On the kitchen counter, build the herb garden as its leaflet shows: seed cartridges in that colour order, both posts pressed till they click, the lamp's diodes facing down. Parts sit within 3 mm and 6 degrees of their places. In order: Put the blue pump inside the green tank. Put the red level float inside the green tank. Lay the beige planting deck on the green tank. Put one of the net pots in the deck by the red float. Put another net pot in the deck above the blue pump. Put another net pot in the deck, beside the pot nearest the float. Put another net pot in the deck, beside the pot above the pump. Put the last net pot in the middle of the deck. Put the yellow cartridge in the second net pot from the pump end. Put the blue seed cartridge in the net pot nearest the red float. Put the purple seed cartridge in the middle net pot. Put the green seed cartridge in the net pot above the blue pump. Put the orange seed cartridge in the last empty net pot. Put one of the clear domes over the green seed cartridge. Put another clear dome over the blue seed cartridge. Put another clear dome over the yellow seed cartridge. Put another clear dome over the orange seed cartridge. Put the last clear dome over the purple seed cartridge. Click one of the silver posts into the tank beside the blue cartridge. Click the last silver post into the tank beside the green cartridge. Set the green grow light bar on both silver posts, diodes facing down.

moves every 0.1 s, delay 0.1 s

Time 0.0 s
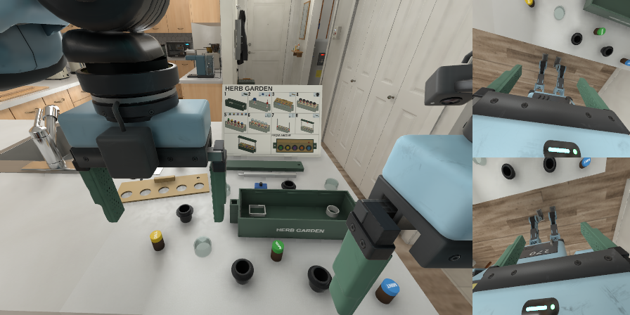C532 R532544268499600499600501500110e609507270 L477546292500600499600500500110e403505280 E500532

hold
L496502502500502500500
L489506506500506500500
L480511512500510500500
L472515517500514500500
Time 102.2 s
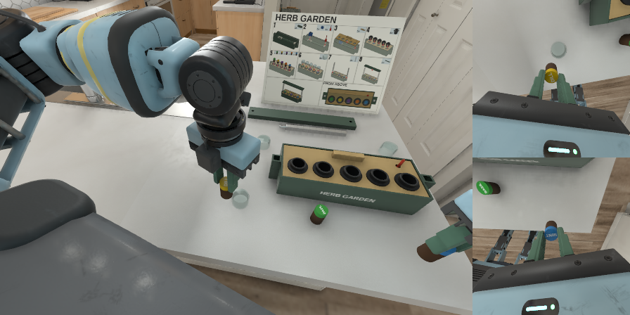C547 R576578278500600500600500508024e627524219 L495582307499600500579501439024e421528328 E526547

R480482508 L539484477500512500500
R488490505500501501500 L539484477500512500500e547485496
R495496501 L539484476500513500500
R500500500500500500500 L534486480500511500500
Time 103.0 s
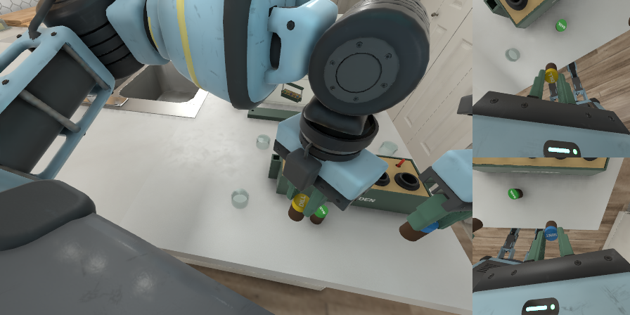C547 R566569282500600500600500507024e622519227 L523570291500600500556500417024e455519325 E526547

L500500500
hold
B504499500
B514497500
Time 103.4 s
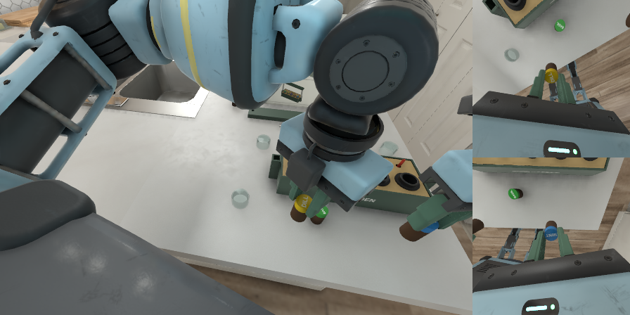C547 R566569282500600500600500507024e622519227 L524569290500600500556500417024e455519325 E526547

B529495500
B542492500
B552490501
B556489501
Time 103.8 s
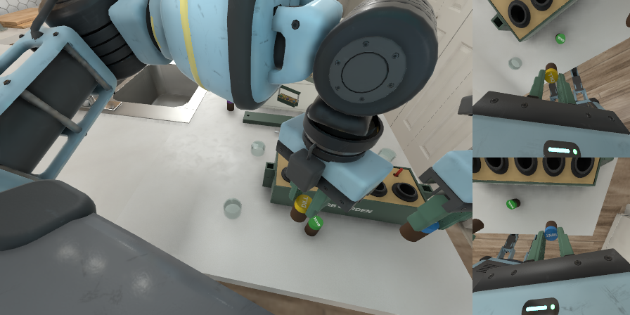C547 R566569282501600501600499507024e622519228 L524569291500600501556500417024e456519326 E526547

B555489500
B549490500
B539492501
B526494501
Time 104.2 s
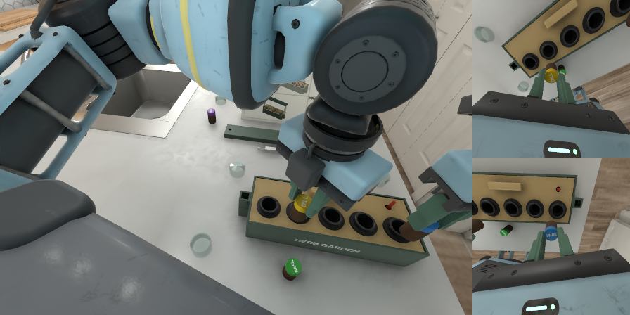C547 R566569282500600500600500507024e621519227 L523570290500600500556500417024e455519325 E526547

B511498500
hold
hold
hold
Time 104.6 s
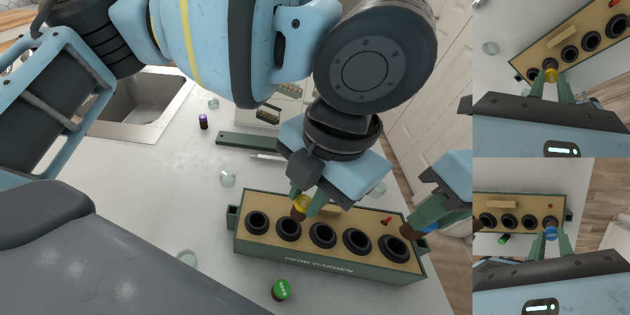C547 R566569282500600500600500507024e622519227 L523570290500600500556500417024e455519325 E526547

hold
hold
hold
hold
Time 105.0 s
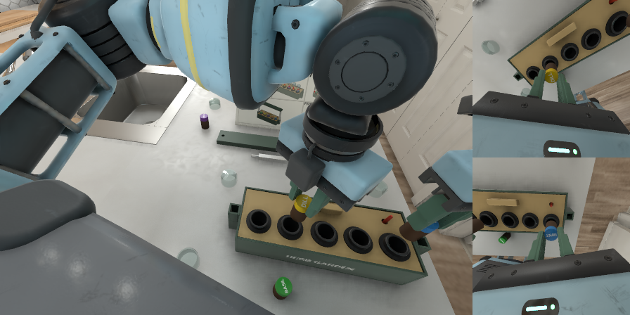C547 R566569282500600500600500507024e622519227 L523570290500600500556500417024e455519325 E526547

hold
hold
R510501497 L498504500
R522502493 L495507499
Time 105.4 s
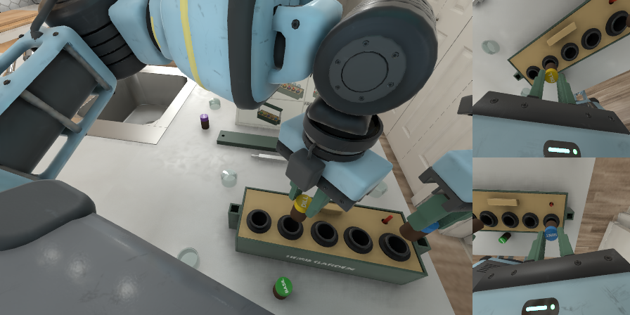C547 R566569282500600500600500507024e622519227 L523570290500600500556500417024e455519325 E526547

R535503488 L496509499
R543504486 L499509499
R538504488 L500506500
R528503491500500499500e507505478
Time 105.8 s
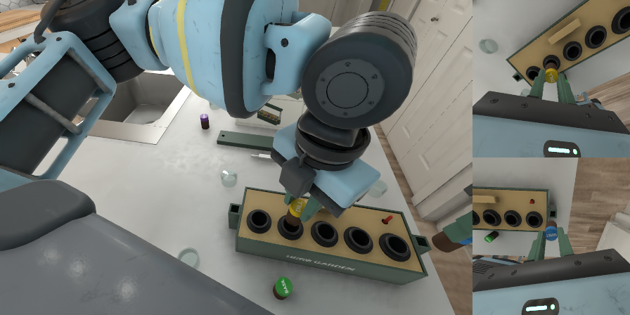C547 R580571278500600500600500507024e628523216 L522573290500600500556500417024e454521326 E526547

R514501496e503500488
L499500500
hold
hold
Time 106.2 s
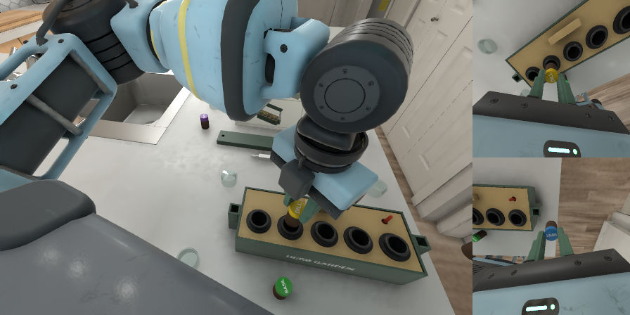C547 R588571275500600500600500507024e630525210 L522574290500600500556500417024e454521326 E526547

hold
L501504500499500500500
L501509500
L500510500499500499500
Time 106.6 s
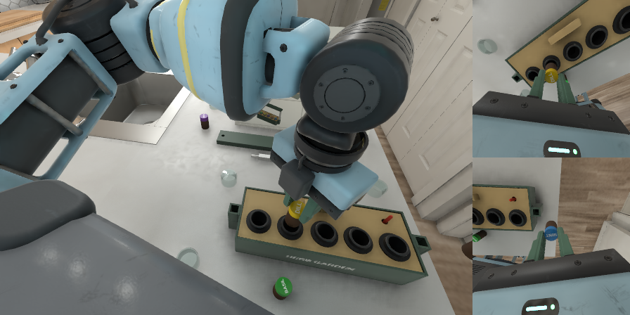C547 R587571275500600500600500507024e629524210 L522574290500600500556500417024e454522326 E526547

L500510500
L500512500
L500515500
L500517500
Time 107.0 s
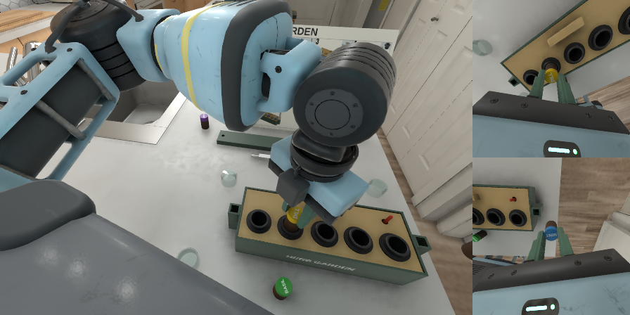C547 R587571275500600500600500507024e630524210 L522579290501600499556499417024e454525327 E526547

L500516500
L501511500
L500507500
L500504500
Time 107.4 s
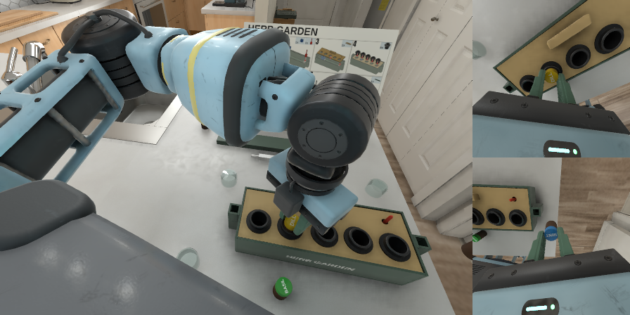C547 R587571275500600500600500507024e629524210 L522585290501600499556499417024e454529328 E526547

hold
hold
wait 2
L500501500500500500514
hold
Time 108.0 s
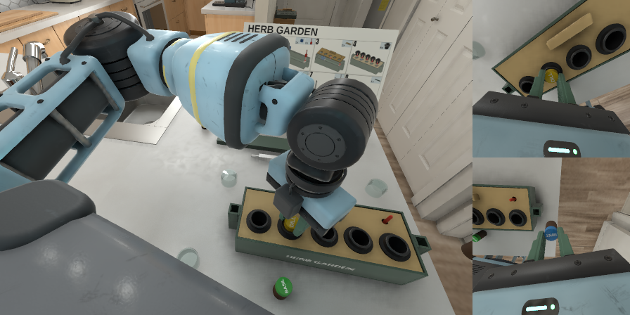C547 R587571275500600500600500507024e629524210 L522586290501600499556499417024e455529328 E526547

hold
hold
R494500501 L500495500
R484499504 L500487500
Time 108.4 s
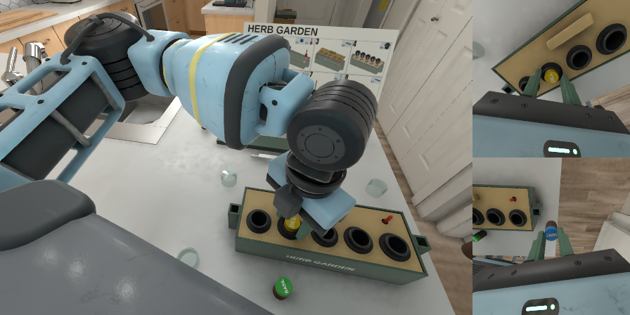C547 R587571275500600500600500507024e629524210 L522586290501600499556499417038e455529328 E526547

R470499507 L496482508e493489499
R456499511500500501500 L488482521500498500500e478489502
R456502511 L482485534500497500500
R466506508 L478492541500496500500
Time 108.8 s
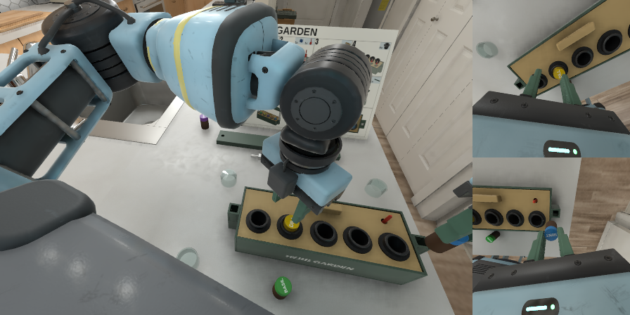C547 R572571279500600500600500507024e626522220 L519579296501600499558499418038e450525328 E526547

R481507504 L476498545500496500500
L476500545500496500500
R499501500 L477500545501496501500
L477500545501496501500e472501498
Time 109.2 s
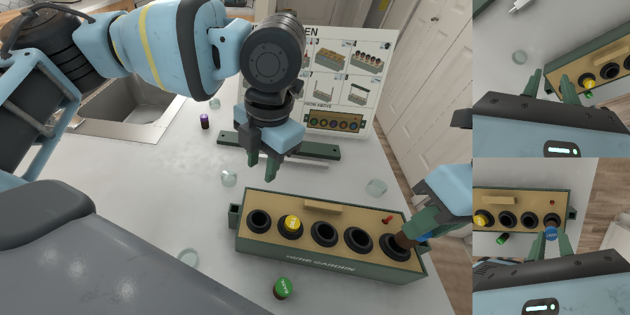C547 R565573280500600500600500507024e623521227 L508578316501600499562498422038e434528329 E526547

L476500546500496500500
L476499546500496500500
L476501545501496501500
L477499545501496500500
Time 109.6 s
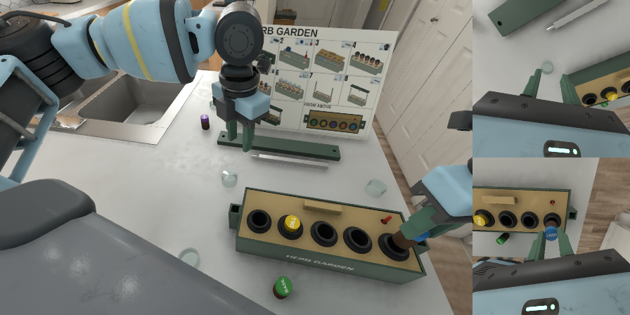C547 R566574281500600500600500507024e623521227 L498579336500600499567499426038e423530329 E526547

L476500546501496500500
L476500546501496500500
L476500546501496500500e492499498
L476499546500496500500
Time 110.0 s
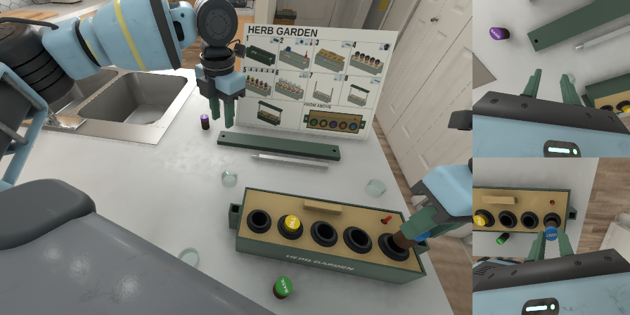C547 R566574281500600500600500507024e623521227 L487579356500600499571499430038e417532328 E526547

L477500545500496500500
L477503545501496500500
L478512542501496501500
L482524537501497501500
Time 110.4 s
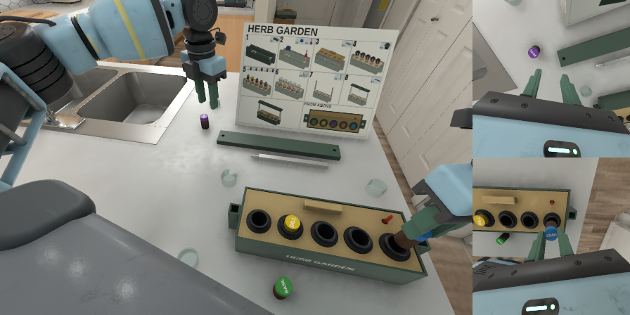C547 R565573280500600500600500507024e623521227 L476579375501600499575499434038e416532328 E526547

L488530526501498500500
L494528512
L499519503e499505500
hold
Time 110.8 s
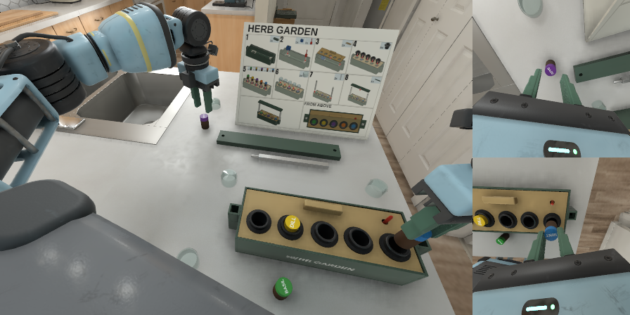C547 R565573280500600500600500507024e623521227 L471591384500600499577499436038e419537329 E526547

L501501500
hold
hold
hold
R501505500 L500501500500500500514
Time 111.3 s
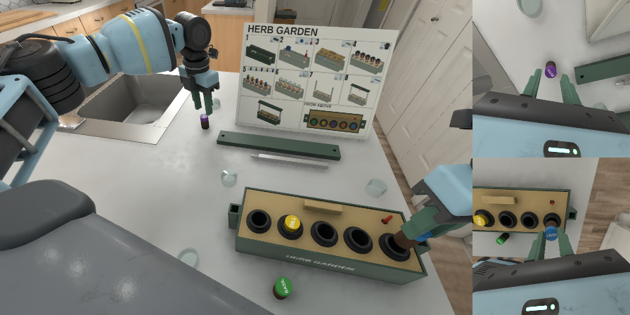C547 R565573280500600500600500507024e623521227 L472592384500600500577500436038e419538329 E526547

R502510500501500499500 L500502500
R502511500 L499505499500499500500
R500509500 L499507499
R499512500 L499508499
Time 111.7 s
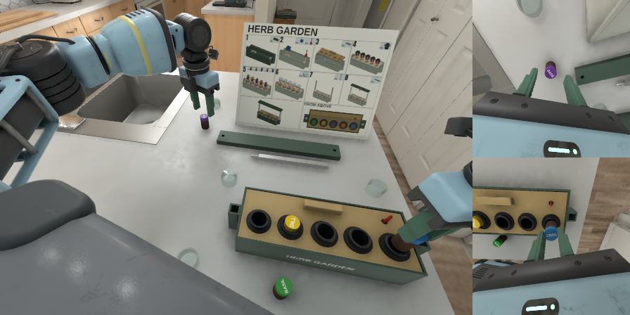C547 R566577280501600501600499507024e623523227 L471593384500600500577500437052e418538329 E526547

R500516500e501504501 L499508499
R500517500 L499508500
R500515500 L500507500
R500512501 L500506500
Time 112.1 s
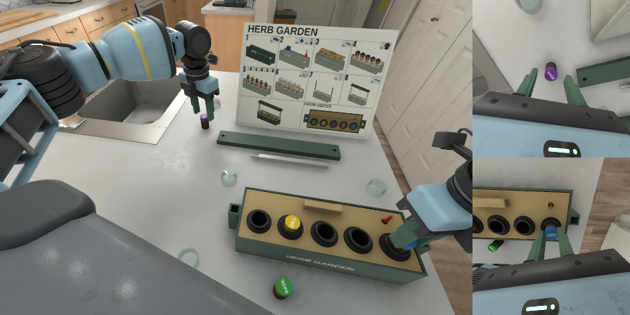C547 R566583280501600501600499507024e624525228 L471596384500600500578500437052e418540329 E526547

R500507501 L500504500
R500503500
hold
hold
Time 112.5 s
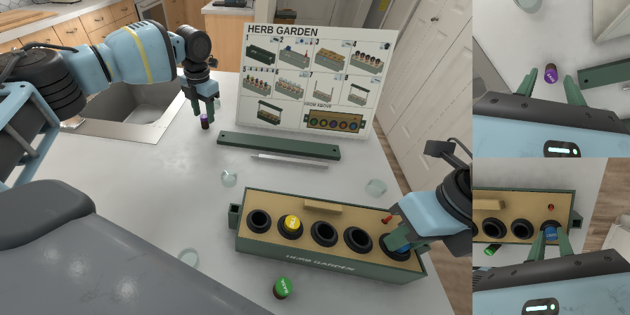C547 R566586281501600501600499507024e624527228 L471598384500600500578500437052e418541329 E526547

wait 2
R500502500500500500514 L500500500500500500460
L500500500500500500460
L500500500500500500460
L500500501500500500466
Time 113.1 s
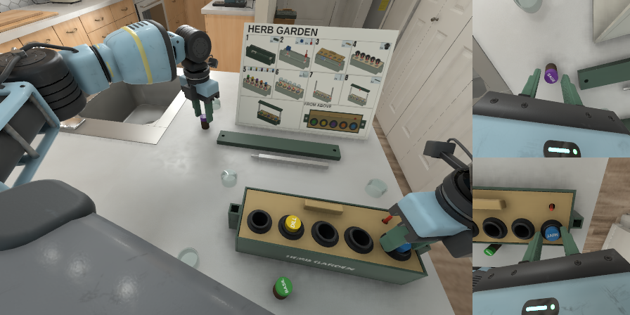C547 R566586281501600502600499507038e624527228 L471598384500600500578500437034e418541329 E526547

hold
L501500500
R501497500 L501494499
R501489500 L502484498
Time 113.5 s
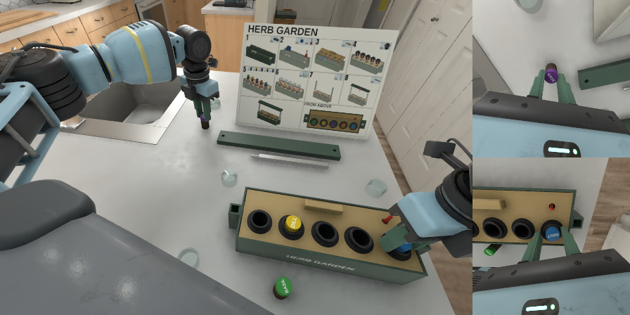C547 R566586281501600501600499507038e624527228 L471598384500600500578500437024e418541329 E526547

R509481499 L506475491
R521477494 L513470478
R533477491499500501500 L521472468e497484498
R541479489 L527480461
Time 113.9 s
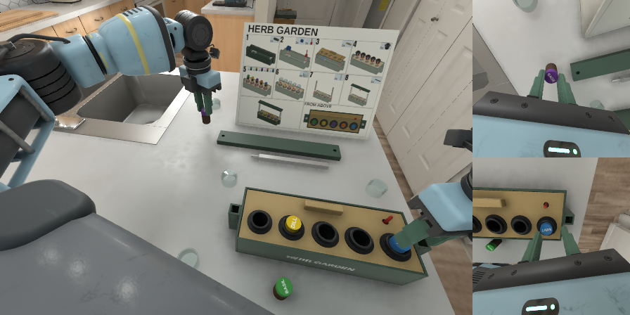C547 R570579280501600501600499507038e625525223 L474589379500600500578500437024e417537328 E526547

R539484490e509499469 L529488457499501501500
R529489493 L529492456
R516494496 L529494457
R507498498 L529494457
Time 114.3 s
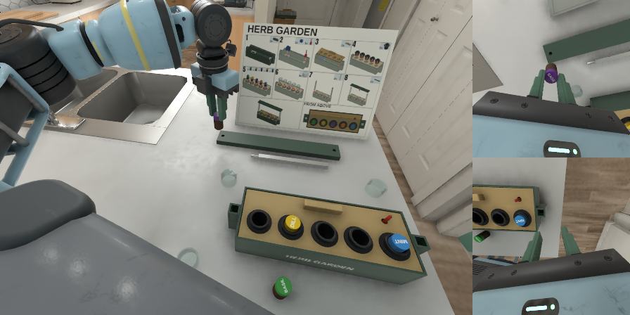C547 R586572276499600500600501507038e629525211 L486582362499600500577501436024e418533328 E526547

L529494456
R500500500 L529493456e518492502
L529493456499501500500e522491502
L529494457e523490501
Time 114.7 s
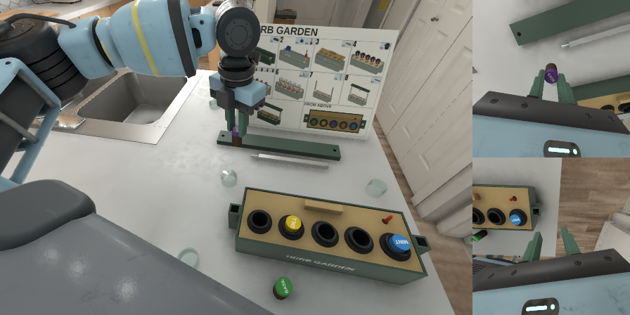C547 R588571275500600500600500507038e630525209 L499579343499600500577501436024e424530329 E526547

L529494457e527493501
L529493457e528493500
L529495456e531494499
L529492457500501500500e534489496
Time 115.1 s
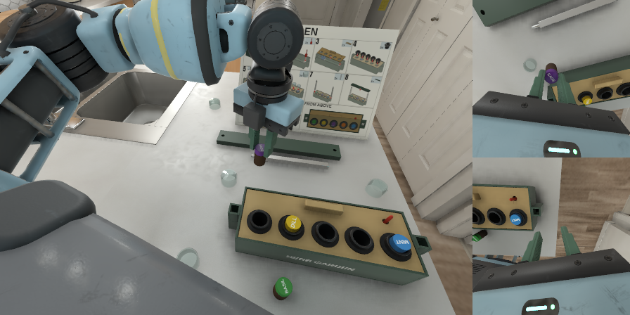C547 R587571275500600500600500507038e630525209 L512576323499600500577500436024e436526329 E526547

L529493456
L529493457
L529495457
L529496457
